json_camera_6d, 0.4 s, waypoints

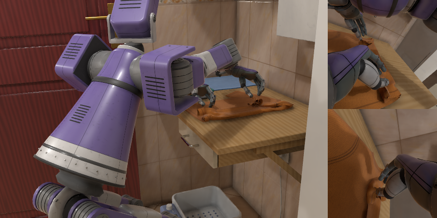R 394 -67 1461, 26 90 -34, 97 -24 9, 21, tips 15 29 124, 21 64 125, 4 65 125, -12 65 122. L 174 -27 1364, 28 71 -65, -96 18 -21, 19, tips 15 -30 125, 21 -63 125, 4 -63 125, -12 -64 122. Base. Camera 1268, -5 -94 -33
{"right": {"position": [0.394, -0.067, 1.461], "rotation": [-0.003, 0.350, 0.937, 0.965, -0.243, 0.094], "gripper": 0.021, "thumb": [0.015, 0.029, 0.124], "index": [0.021, 0.064, 0.125], "middle": [0.004, 0.065, 0.125], "ring": [-0.012, 0.065, 0.122]}, "left": {"position": [0.174, -0.027, 1.364], "rotation": [0.028, -0.681, -0.732, -0.960, 0.185, -0.208], "gripper": 0.019, "thumb": [0.015, -0.030, 0.125], "index": [0.021, -0.063, 0.125], "middle": [0.004, -0.063, 0.125], "ring": [-0.012, -0.064, 0.122]}, "base": [0.000, 0.000, 0.000]}

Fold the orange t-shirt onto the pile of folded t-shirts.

{"right": {"position": [0.390, -0.081, 1.467], "rotation": [-0.041, 0.190, 0.981, 0.974, -0.211, 0.082], "gripper": 0.035, "thumb": [0.015, 0.022, 0.125], "index": [0.021, 0.071, 0.125], "middle": [0.004, 0.071, 0.125], "ring": [-0.012, 0.072, 0.122]}, "left": {"position": [0.172, -0.039, 1.370], "rotation": [0.068, -0.564, -0.823, -0.965, 0.172, -0.198], "gripper": 0.032, "thumb": [0.015, -0.023, 0.124], "index": [0.021, -0.070, 0.125], "middle": [0.004, -0.070, 0.125], "ring": [-0.012, -0.071, 0.122]}, "base": [0.000, 0.000, 0.000]}
